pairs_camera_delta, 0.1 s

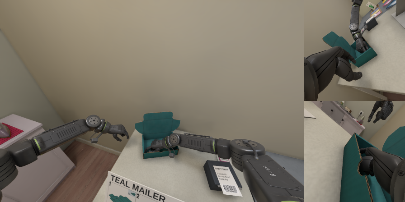R 10 341 667, -21 83 51, -94 -31 12, 0, tips 28 66 79, 24 92 102, 5 34 54, -8 31 50, -18 32 46. L -168 226 606, 23 78 58, -95 31 -4, 19, tips 13 -17 104, 13 -61 105, 5 -36 63, -8 -34 56, -18 -33 50. Base. Camera 1450, 0 -83 -55

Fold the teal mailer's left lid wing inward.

R: position x=+1 y=+8 z=+5 rotation rx=-0.5 ry=+0.9 rz=-1.7 thumb thumb_x=+0 thumb_y=+0 thumb_z=+0 index index_x=-3 index_y=-12 index_z=+3 middle middle_x=+0 middle_y=-1 middle_z=+0 ring ring_x=+0 ring_y=+0 ring_z=+1 little little_x=+0 little_y=+0 little_z=+0 | L: position x=+0 y=+0 z=+1 grip=+1 thumb thumb_x=+0 thumb_y=+0 thumb_z=+0 index index_x=+0 index_y=+0 index_z=+0 middle middle_x=+0 middle_y=-1 middle_z=+0 ring ring_x=+0 ring_y=+0 ring_z=+0 little little_x=+0 little_y=+0 little_z=+0 | base forward=+0 left=+0 turn_left=+0.0
